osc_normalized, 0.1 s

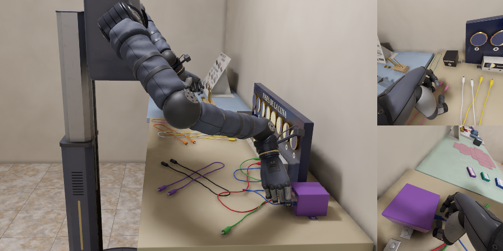R 549 -380 25, 30 7 -95, -10 -99 -10, 10, tips 17 29 106, 18 65 108, 6 43 74, -10 42 65, -22 40 59. L 347 379 165, 22 -26 -94, -77 -64 0, 12, tips 17 -28 106, 18 -66 108, 6 -43 74, -10 -40 66, -21 -39 60. Base. Camera 186 -1347 558, 7 95 -30, 100 -7 2

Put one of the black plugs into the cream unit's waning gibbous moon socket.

[-0.078, 0.013, 0.054, 0.000, 0.000, 0.084, 0.78, 0.000, 0.000, 0.000, 0.000, 0.000, 0.000, 0.000, 0.000, 0.000, 0.000, 0.000, 0.000, 0.000, 0.000, 0.000, 0.000, 0.000, 0.000, 0.000, 0.000, 0.000, 0.75, 0.000, 0.000, 0.000, 0.000, 0.000, 0.000, 0.000, 0.000, 0.000, 0.000, 0.000, 0.000, 0.000, 0.000, 0.000, 0.000, 0.000, 0.000]
